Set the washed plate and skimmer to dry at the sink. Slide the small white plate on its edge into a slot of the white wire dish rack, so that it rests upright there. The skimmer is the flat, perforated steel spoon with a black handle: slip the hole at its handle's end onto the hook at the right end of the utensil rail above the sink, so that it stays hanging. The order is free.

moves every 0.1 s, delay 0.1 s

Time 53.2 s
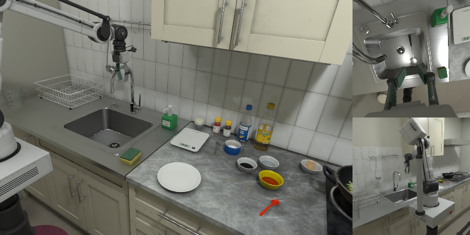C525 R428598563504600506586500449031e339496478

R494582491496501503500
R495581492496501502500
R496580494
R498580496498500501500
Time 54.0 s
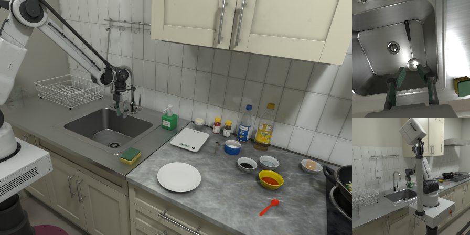C525 R425652560500600500586500449034e361512499

R500579500
R500579500
R500578500
R500572500
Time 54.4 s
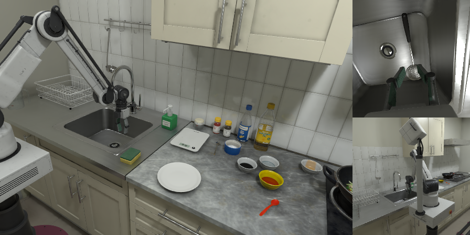C525 R425679560500600500586500449034e374527511

R500563500
R500549500
R500536500
R500521500
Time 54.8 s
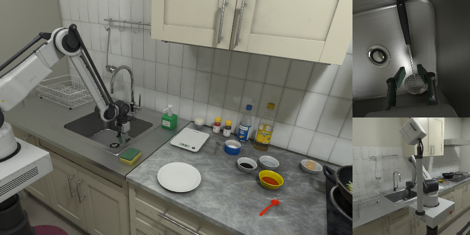C525 R425699560500600500586500449034e381541518

hold
hold
hold
hold
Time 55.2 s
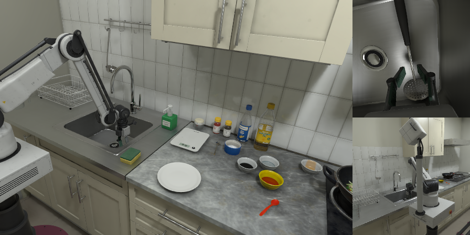C525 R425703560500600500586500449034e382543519

R500501500
R499503499
R499505498500499500500
R499507497
R499507497
R499507497
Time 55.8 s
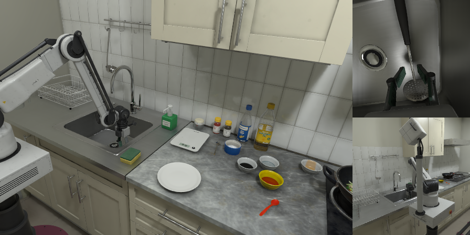C525 R425705559500600500586500449034e383545519

R499507498
R500507498
R500507498
R500507499500499500500
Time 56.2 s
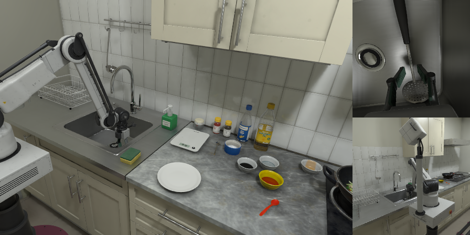C525 R425707558500600500586500449034e384546520

R500507499
R500508500
R500508500
R500508500
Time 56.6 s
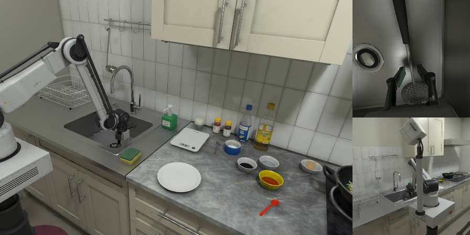C525 R425710558500600500587500450034e385548521

R500507500
R500507500
R500507500
R500508500
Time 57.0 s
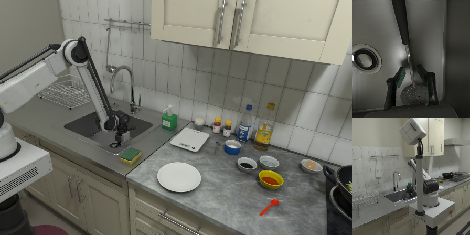C525 R425712558500600500587500450034e386551521

R500508500
R500508500
R500500500
hold
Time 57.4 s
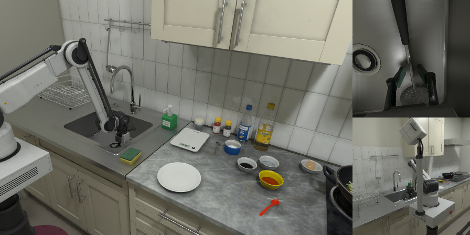C525 R425713558500600500587500450035e386551522

hold
hold
hold
hold
R500500500500500500490
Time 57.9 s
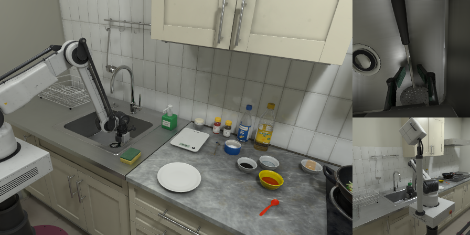C525 R425713558500600500587500450034e386551522

hold
hold
hold
R500499500500500500476
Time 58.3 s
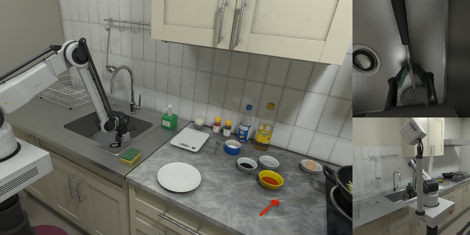C525 R425713558500600500587500450024e386551522

hold
hold
hold
hold
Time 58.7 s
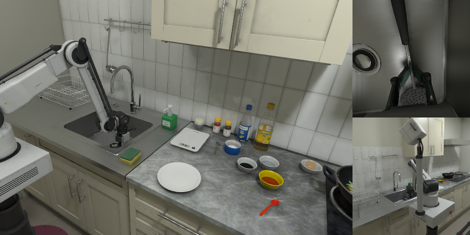C525 R425712558500600500587500450000e386551521

hold
hold
hold
R500496500
R500493500
